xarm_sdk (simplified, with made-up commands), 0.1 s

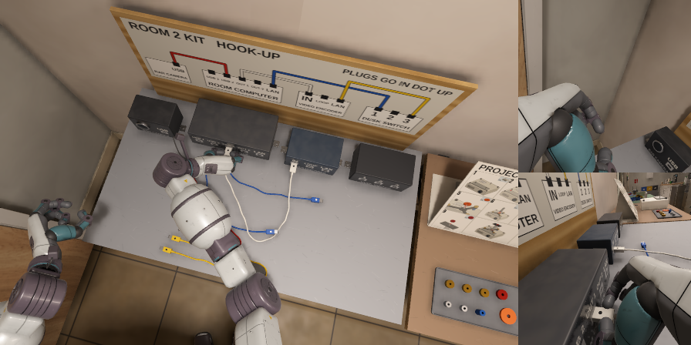R 802 -155 35, 56 -25 -79, -39 -92 2, 6, tips 23 38 133, 28 73 136, 9 56 79. L 600 237 278, 60 -40 -69, -55 -84 0, 14, tips 24 -34 134, 26 -82 136, 9 -55 93. Base. Camera 395 -221 1160, 28 -3 -96, -10 -100 0
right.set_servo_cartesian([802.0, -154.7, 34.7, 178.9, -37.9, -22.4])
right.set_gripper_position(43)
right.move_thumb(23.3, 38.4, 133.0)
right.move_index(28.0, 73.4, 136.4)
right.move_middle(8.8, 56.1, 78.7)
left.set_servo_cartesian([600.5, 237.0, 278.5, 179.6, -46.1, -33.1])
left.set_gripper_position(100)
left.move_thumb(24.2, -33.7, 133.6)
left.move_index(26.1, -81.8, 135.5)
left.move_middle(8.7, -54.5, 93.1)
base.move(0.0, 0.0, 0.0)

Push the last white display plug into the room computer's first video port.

right.set_gripper_position(0)
right.move_thumb(25.3, 54.4, 126.0)
right.move_index(30.0, 57.9, 127.4)
right.move_middle(8.8, 56.1, 78.6)
left.set_servo_cartesian([600.8, 237.1, 279.3, 179.7, -46.2, -33.1])
left.set_gripper_position(96)
left.move_thumb(24.1, -33.2, 132.7)
left.move_index(26.1, -81.9, 135.5)
left.move_middle(8.6, -54.7, 93.0)
base.move(-0.2, 0.0, 0.0)
